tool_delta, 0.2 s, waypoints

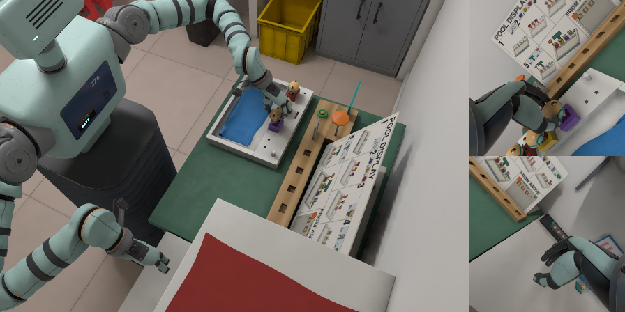R -248 905 243, 0 100 0, 90 0 -44, 24, tips 12 21 104, 18 58 105, 4 58 105. L 67 953 710, 0 100 0, -89 0 45, 27, tips 13 -19 104, 18 -59 105, 3 -59 104. Base. Camera 1056, -6 86 51, 100 6 0

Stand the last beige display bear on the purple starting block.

R500500500500500500501t501499500i500500500m500500501 L501500500500500500485t501489498i500507498m500503499 B500500500
